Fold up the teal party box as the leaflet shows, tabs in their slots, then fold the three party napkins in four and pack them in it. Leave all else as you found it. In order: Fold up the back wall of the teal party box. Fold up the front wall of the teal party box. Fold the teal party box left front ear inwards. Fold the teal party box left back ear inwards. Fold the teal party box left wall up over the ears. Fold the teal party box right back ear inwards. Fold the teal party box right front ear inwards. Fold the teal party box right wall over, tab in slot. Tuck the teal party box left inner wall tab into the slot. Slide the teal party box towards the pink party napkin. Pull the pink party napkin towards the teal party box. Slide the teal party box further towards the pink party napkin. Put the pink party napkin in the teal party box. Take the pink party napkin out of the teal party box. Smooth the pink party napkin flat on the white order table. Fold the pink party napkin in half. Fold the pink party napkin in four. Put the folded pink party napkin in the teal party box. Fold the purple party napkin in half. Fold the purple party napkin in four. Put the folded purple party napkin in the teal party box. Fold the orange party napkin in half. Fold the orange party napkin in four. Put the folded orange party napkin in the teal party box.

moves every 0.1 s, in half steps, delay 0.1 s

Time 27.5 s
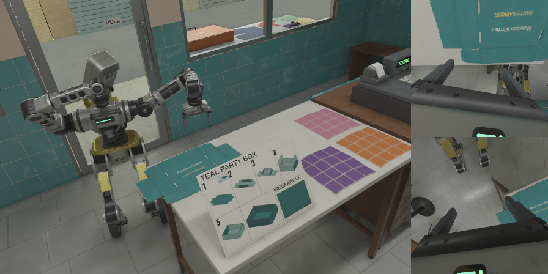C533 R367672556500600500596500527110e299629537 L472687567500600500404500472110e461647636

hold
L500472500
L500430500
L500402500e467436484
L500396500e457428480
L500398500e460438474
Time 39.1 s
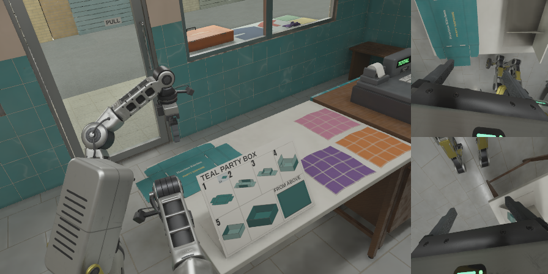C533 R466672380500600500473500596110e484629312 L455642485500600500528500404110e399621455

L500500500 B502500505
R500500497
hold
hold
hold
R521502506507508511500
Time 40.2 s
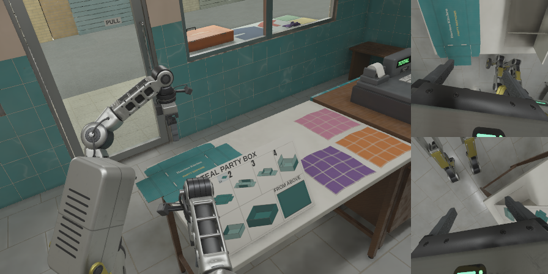C533 R477672385481597513487484598110e493639307 L454642485500600500528500404110e399621455

R549500518513516525500
R551500519513516525500e517530491
R552500518516518525500
R552500518516518525500
R552500518515518527500
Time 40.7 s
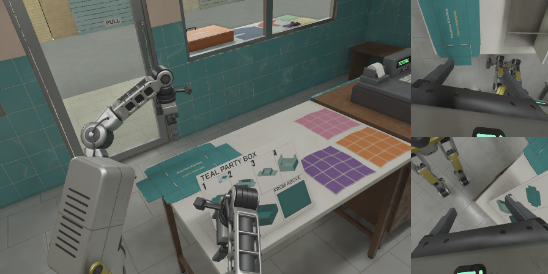C533 R491672389462587531509470595110e498648305 L454642485500600500528500404110e398620455

R552500518515518527500
R552498518514518524500
R552498518514518524500
R554500519516518525500
R555498517515516527500
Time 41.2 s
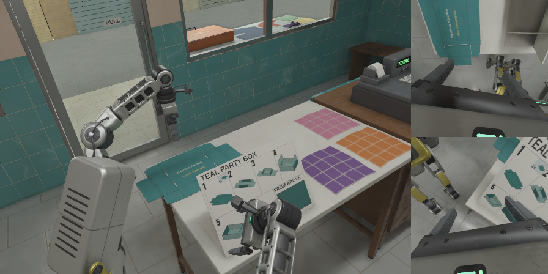C533 R506672394449570550533462587110e502658306 L454642485500600500528500404110e398620455

R555498517515516527500
R554498519516518525500
R555498517516518525500
R556496516513518525500
R555498517513518525500
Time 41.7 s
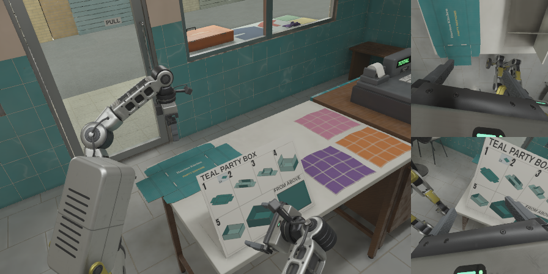C533 R521671398444548567555461574110e503665313 L454642485500600500528500404110e398620455

R557496518514518524500
R552496515513516523500
R540498513511512519500
R522500507507508511500
R509500502
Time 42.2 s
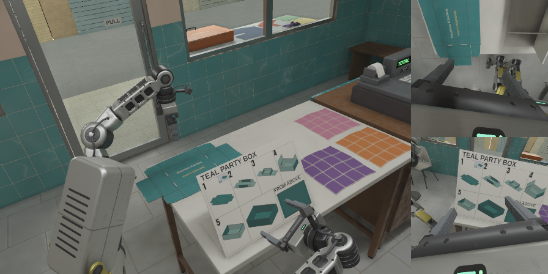C533 R534671402446529579572466561110e499667327 L454642485500600500528500404110e398620455

R504500498502502501500
hold
hold
R496500499494504505491
R485502496490508510500
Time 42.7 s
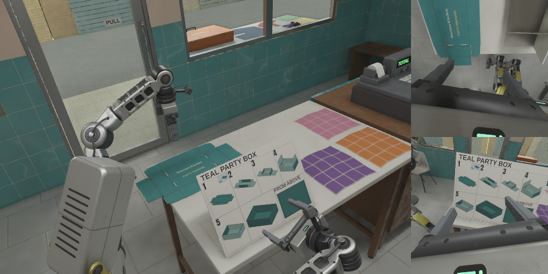C533 R534671402447528580573467560110e501668324 L454642485500600500528500404110e398620455

R479504491490508513500
R475504490489510514492
R469504494485514519500e509504429
R463504492483514522491e504498432
R460506489482514524500
